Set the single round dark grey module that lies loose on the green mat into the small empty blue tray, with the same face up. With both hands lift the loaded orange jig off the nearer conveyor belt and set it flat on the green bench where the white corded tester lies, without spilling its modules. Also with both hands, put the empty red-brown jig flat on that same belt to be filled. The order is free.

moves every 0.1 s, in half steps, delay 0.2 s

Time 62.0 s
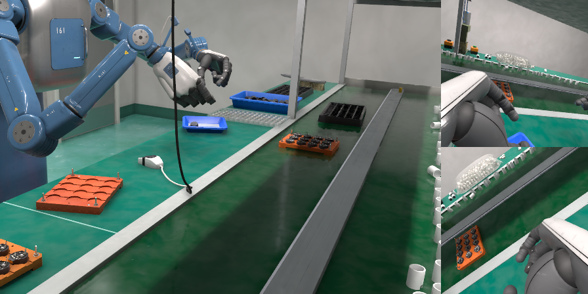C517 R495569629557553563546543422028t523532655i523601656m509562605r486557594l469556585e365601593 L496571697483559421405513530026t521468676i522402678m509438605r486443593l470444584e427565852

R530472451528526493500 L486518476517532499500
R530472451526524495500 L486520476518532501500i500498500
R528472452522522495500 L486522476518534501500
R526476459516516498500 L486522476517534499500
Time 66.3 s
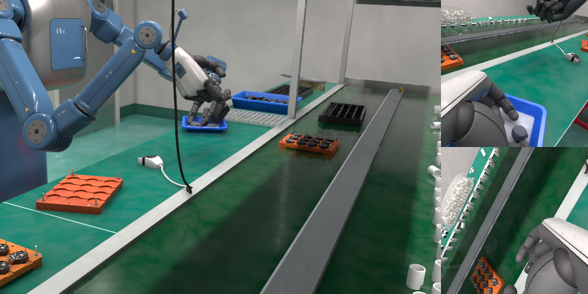C517 R509558609577530556527565429028t523532655i523601656m509562605r486557594l469556585e373600599 L484606681451579462435496576024t521467676i522402678m509439605r486443594l470444584e444576825

L503490490501494502500i498497500
L507492487500488500500i500499500
L511496491500480500500i501501500
L512498493500476500500
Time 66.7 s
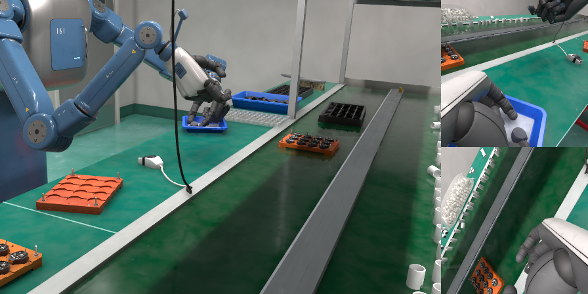C517 R509558609577530556527565429028t523532655i523601656m509562605r486557594l469556585e373600599 L485605680451578461433495574026t521467676i520399678m509439605r486443594l470444584e445575825

L513500494500476500500
L508498497502478499500
L499498506500478497500
L492498509499480496500
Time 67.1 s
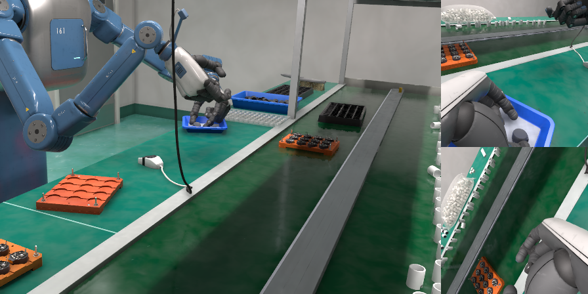C517 R509558609577530556527565429028t523532655i523601656m509562605r486557594l469556585e373600599 L488605678458578454422495563026t521467676i521400678m509439605r486443594l470444584e444576826

L491498507499484496500
L491498502499482496500
L492500499499476496500
L489500499501470494500
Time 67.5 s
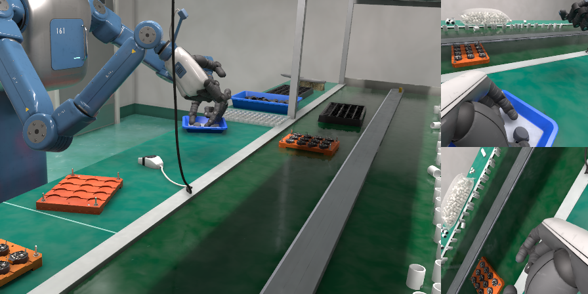C517 R509558609577530556527565429028t523532655i523601656m509562605r486557594l469556585e373600599 L488605679466579449415497552026t521467676i521400678m509439605r486443594l470444584e441577829

L488500497499466493500
L488498497499470493500e480532488
L490500497499478496500
L496498498500488497500
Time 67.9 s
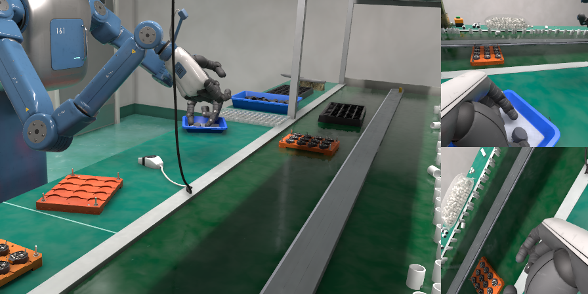C517 R509558609577530556527565429028t523532655i523601656m509562605r486557594l469556585e373600599 L487605679481579442405501533026t521467676i521400678m509439605r486443594l470444584e436582830

hold
hold
L497498500502500499500
hold
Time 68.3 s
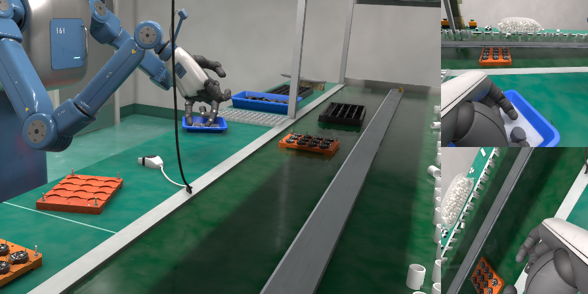C517 R509558609577530556527565429028t523532655i523601656m509562605r486557594l469556585e373600599 L487605679487580441403502525026t521467676i521400678m509439605r486443594l470444584e434585828

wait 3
L499498498
L498498497
hold
hold
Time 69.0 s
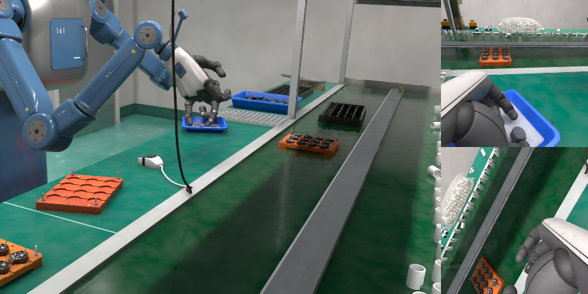C517 R509558609577530556527565429028t523532655i523601656m509562605r486557594l469556585e373600599 L487605679487580442403503525026t521467676i521400678m509439605r486443594l470444584e434585828

hold
L496500501499496498500t500497500i500504500
L494500502499492498500t500495500i500505500
L492502503i500505500
L494500502t500496500i500506500
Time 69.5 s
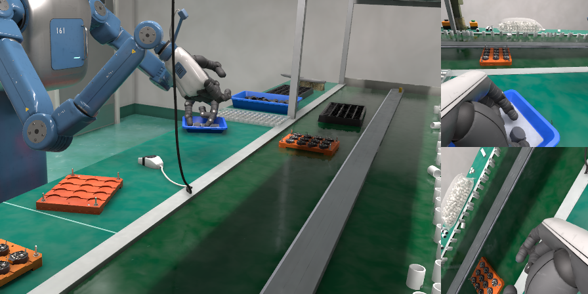C517 R509558609577530556527565429028t523532655i523601656m509562605r486557594l469556585e373600599 L487606679488580441403503524023t521465676i521402678m509439605r486443594l470444584e434586828

L494500502t500497500i500505500
L496500501t500497500i500506500
Lt499496500i500506500
Lt499496500i500506500
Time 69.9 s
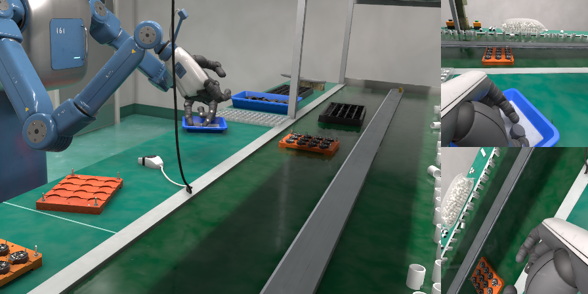C517 R509558609577530556527565429028t523532655i523601656m509562605r486557594l469556585e373600599 L486606679489580441402503522015t522460677i522408678m509439605r486443594l470444584e432587828

Lt499499500i500502500
Lt500496499i501505498m500500499r500500498l500500499
Lt500492498i502509497m500500496r500500496l501500496
L497496500t500490497i501510497m500500495r500500496
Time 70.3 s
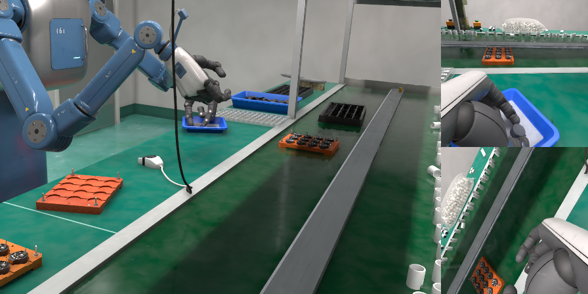C517 R509558609577530556527565429028t523532655i523601656m509562605r486557594l469556585e373600599 L486606679489580441402503522012t522459677i522412679m509439605r486443594l470444584e432587828

L498484501500500497500i501508497m500500495r500500496l501499496
L500472500503500498500i501508498m500500495r500500496l501499496
L501468502513500494500t500494499i501505499m500500496r500499496
L503476500524502491500i500504499m500500496r500499496l500499497
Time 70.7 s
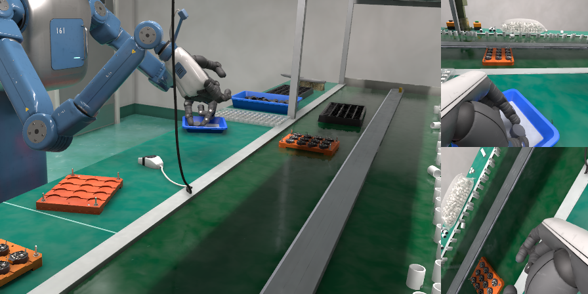C517 R509558609577530556527565429028t523532655i523601656m509562605r486557594l469556585e373600599 L486604680490580441402504522011t522459676i522414678m509438599r486443589l470443579e432587828

L503482500533504487500t500493499i500506499m500500496l500499497
L502488499537504486500t501492498i501507498m500499496r499499497
L502490499538504487500t501491498i501508498m500499496r499499497l500499498
L504494499538504487500t501490498i501509498m500499497r500499497l500499498
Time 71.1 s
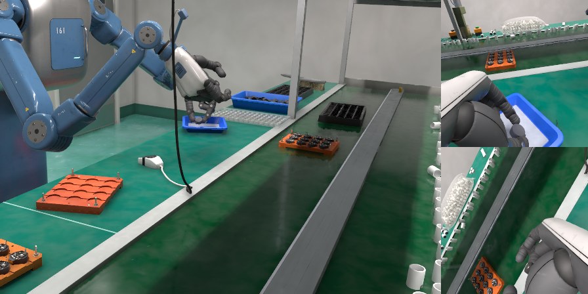C517 R509558609577530556527565429028t523532655i523601656m509562605r486557594l469556585e373600599 L487601681495589455403506524012t522459677i522413678m509438594r486442584l470442575e439584823

L504494499540504486500t501489497i501510497m500499498r500498498l500499498
L503496500540504486500m500499498r500498498e548476439
L502496499538504487500
L503498500538504487500t501490498r500498499
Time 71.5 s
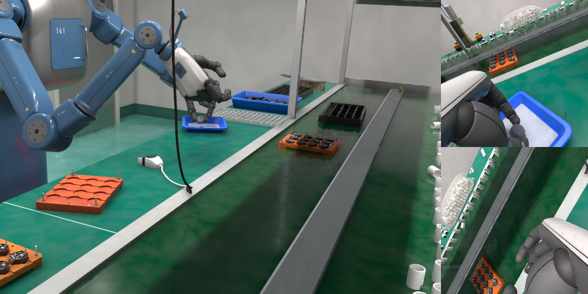C517 R509558609577530556527565429028t523532655i523601656m509562605r486557594l469556585e373600599 L489600682503598480404509528012t522458676i522413678m510436590r486441581l469441573e448581812

L502498499540506486500
L503498500540504486500
L503500500538504487500
L502500499537504486500
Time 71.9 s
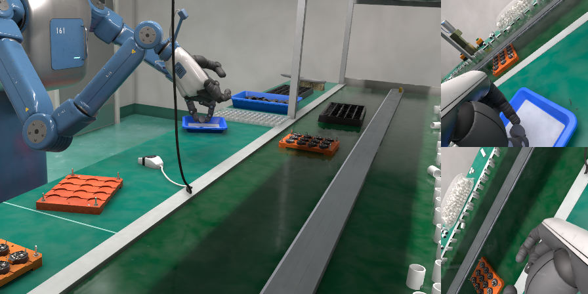C517 R509558609577530556527565429028t523532655i523601656m509562605r486557594l469556585e373600599 L490601684512599506406510533012t522459677i522414678m510436589r486439580l469441573e456576801

L503500500539504485500
L502502499538504487500
L502504499538504487500e527468443
L502504499536504487500e539438449
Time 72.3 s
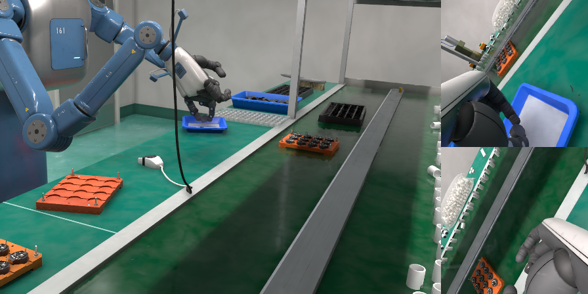C517 R509558609577530556527565429028t523532655i523601656m509562605r486557594l469556585e373600599 L491601685521594527408510537012t522459677i522414678m510436589r486439580l469441573e461573790

L500502497531504488500e551404455
L500500500527502492500e552386459
L501500502522502493500e543384458
L500502503523502494500e536386451
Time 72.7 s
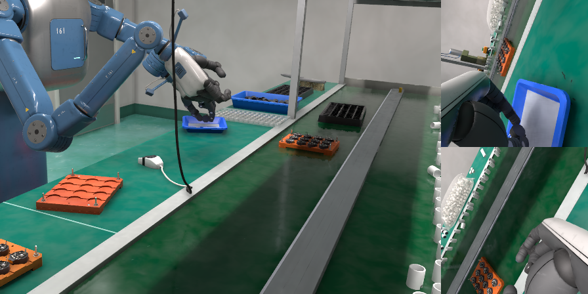C517 R509558609577530556527565429028t523532655i523601656m509562605r486557594l469556585e373600599 L493601686531580551410508542012t522459677i522414678m510436589r486439580l469441573e469561780

L500504503528502493500e528386432
L502506503534502491500e520382413
L502506503535504490500e510388403
L502508503535504490500e500408403
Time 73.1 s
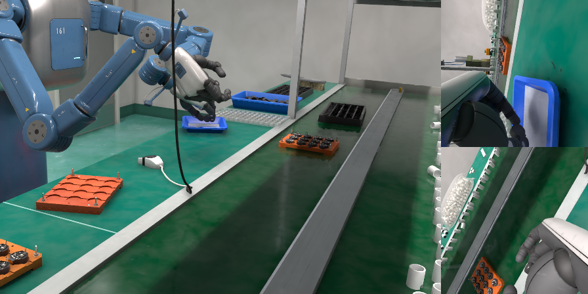C517 R509558609577530556527565429028t523532655i523601656m509562605r486557594l469556585e373600599 L494602688537567564411506544012t522459677i522414678m510436589r486439580l469441573e476537769

Re503498500 L502510503533502490500e491432405
L501516504525502493500e488460420
L501524504515502496500
L501522504
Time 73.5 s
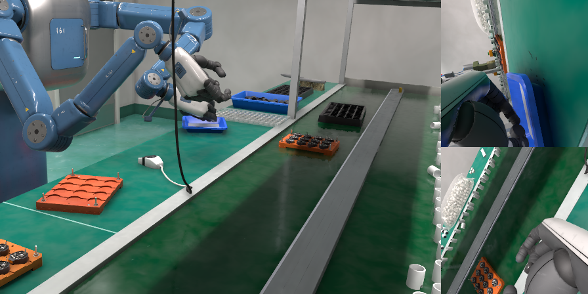C517 R509558609577530556527565429028t523532655i523601656m509562605r486557594l469556585e373599599 L496602690543546578412503547012t522459677i522414678m510436589r486439580l469441573e477518750

L498514504501500502500i501507498
Lt501493498i500504499
Lt501495499i500503499m500501502r499501501l501501501
Lm500501504r500501503l501501502
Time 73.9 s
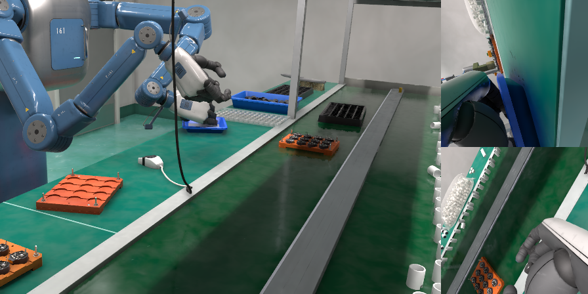C517 R509558609577530556527565429028t523532655i523601656m509562605r486557594l469556585e373600599 L496606691544542580412501548012t522458677i522413678m510436589r486439580l469441573e476517744

Li501505499r500501503l501501503
L498500501m499500503
hold
L500500503m500500502r500501501
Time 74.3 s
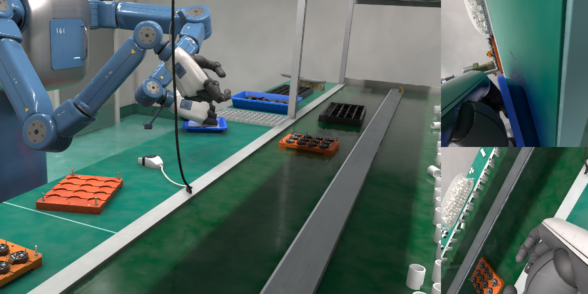C517 R509558609577530556527565429028t523532655i523601656m509562605r486557594l469556585e373600599 L496606691544542579412501548012t522458677i522412678m510437593r486440583l470442575e476517744

L500500503
hold
Lt501495499l500500501
hold
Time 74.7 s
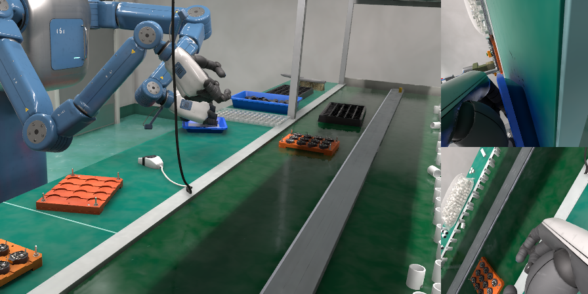C517 R509558609577530556527565429028t523532655i523601656m509562605r486557594l469556585e373600599 L496606691544542579412501548012t522458677i522412678m509437595r486441584l470442576e476518744

Lt501496499i500504499
L498500501t500498500i500502500
Lt500501500i500499500l500500499
hold
L500500503t500501500i500499500
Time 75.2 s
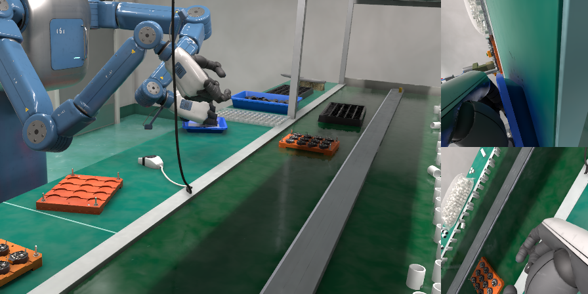C517 R509558609577530556527565429028t523532655i523601656m509562605r486557594l469556585e373600599 L496606691544542579412501548012t522458677i522412679m509437595r486441584l469442576e476518744

Lt500501500i500499500
Lt500503500i499497500
L498498501t500508500i499491500m500501502r500501502l501500502
Lt500511500i499487499m500500503r500500504
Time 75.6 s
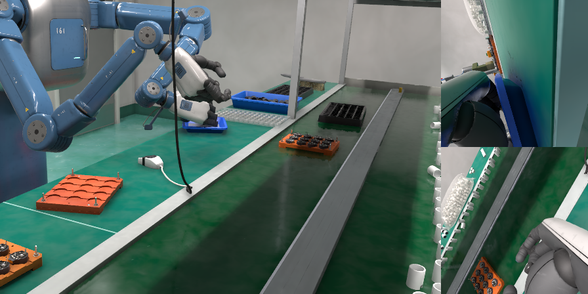C517 R509558609577530556527565429028t523532655i523601656m509562605r486557594l469556585e373600599 L496607691544542579412501548014t521460677i522411679m509437595r486441584l469442576e476518744

L498490501t501510500i500488499m499499505r500500505l500501502
L498478501t501507500i500497500m499499505r499499505l500501502
L498462501497500500500t500501500i500502500r500500503l500501502
Re504498502 L500454503496500501500t500496500i500504500m500500503r500500503l500500502e501466512
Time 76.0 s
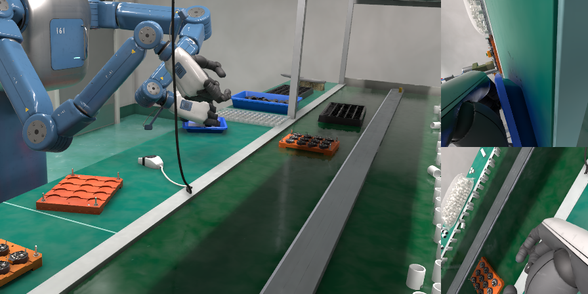C517 R509558609577530556527565429028t523532655i523601656m509562605r486557594l469556585e373600599 L496606691544542579412501548031t521470677i521398678m509437598r486441588l469442578e476518744

Re501498494 L502454503487498506500t500494500r500501502l501500502e503452523
L505460503477496510500m500500502r500501502l501500502e504444538
L505466506468496515500m500501502l501500502e505454558
L506466508467496516500r500501501l500500502
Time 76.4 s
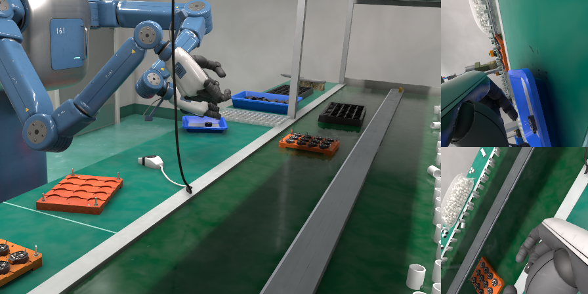C517 R509558609577530556527565429028t523532655i523601656m509562605r486557594l469556585e373600599 L496599691543546577412502548029t522469677i522400678m509437603r486442592l469443581e477511747

L509468508464494516500m500501502l500500502
L512468509464494516500l500501502
L512470509464496516500m500500501
L512470509466496514500l501501501
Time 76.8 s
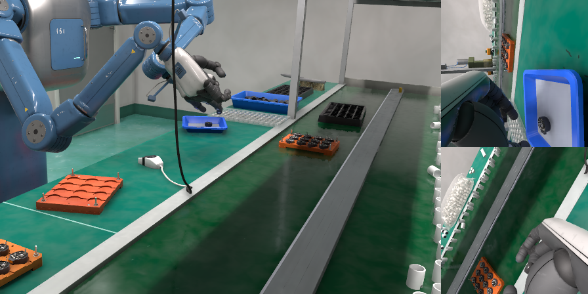C517 R509558609577530556527565429028t523532655i523601656m509562605r486557594l469556585e373599599 L497594691535566566411503545026t522467677i522400678m509438605r486443594l469443583e478503762

L515472509466496514500e493498585
L516474510467496516500
L516474510465496517500e488520594
L516476510464496516500e485532591
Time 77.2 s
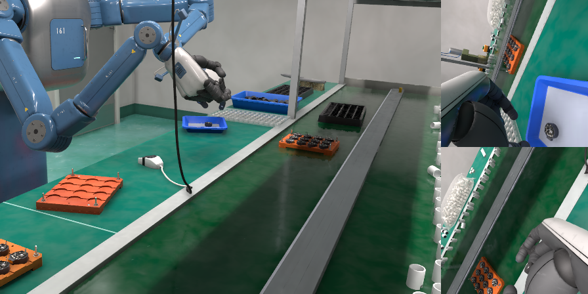C517 R509558609577530556527565429028t523532655i523601656m509562605r486557594l469556585e373599599 L499590691527582551409504542026t522467677i522400678m509439605r486443594l470445585e477502780

L517480512464494516500
L519480511466496514500
L519480511464496516500
L519480511464496516500
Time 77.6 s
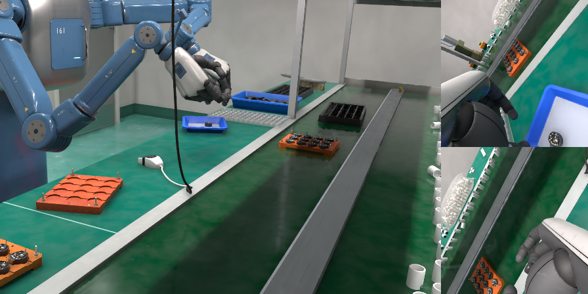C517 R509558609577530556527565429028t523532655i523601656m509562605r486557594l469556585e373599599 L502585692515595528407503538026t522467677i522400678m509439605r486443594l470445585e474506798

L519480511464494516500
L519482511466496514500e472518565
L517484509467496513500e473518560
L516484510469496512500e474516551
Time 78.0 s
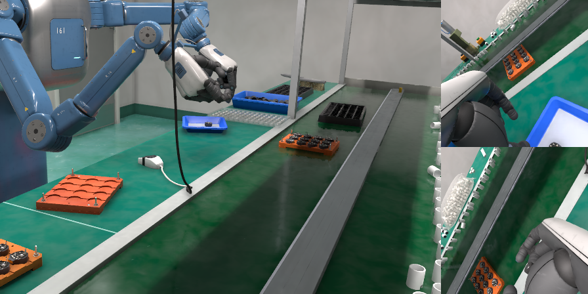C517 R509558609577530556527565429028t523532655i523601656m509562605r486557594l469556585e373599599 L505582693505600507406502535026t522467677i522400678m509439605r486443594l470445585e469510814

L513486507475496510500
L512486506482498506500
L507490502
hold
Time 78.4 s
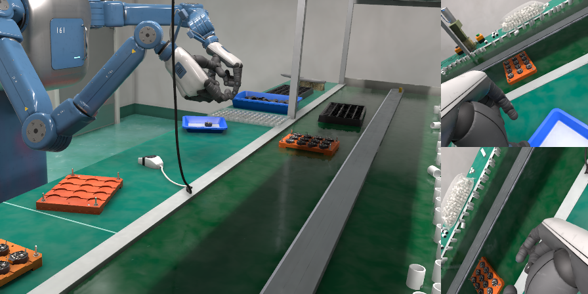C517 R509558609577530556527565429028t523532655i523601656m509562605r486557594l469556585e373599599 L509579694495599484405500532026t522467677i522400678m509439605r486443594l470445585e464512825

hold
hold
hold
hold
L496498495
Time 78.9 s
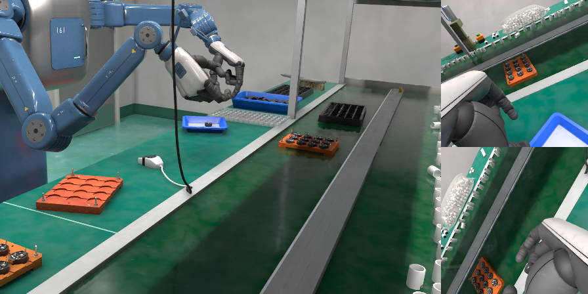C517 R509558609577530556527565429028t523532655i523601656m509562605r486557594l469556585e373599599 L510578694494598480405500532026t522467677i522400678m509439605r486443594l470445585e463513827

hold
L496496498
L497496500
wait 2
Lt503498500i500496501m500500501
Lt528489500i500472500m499498520r500501505l500500501
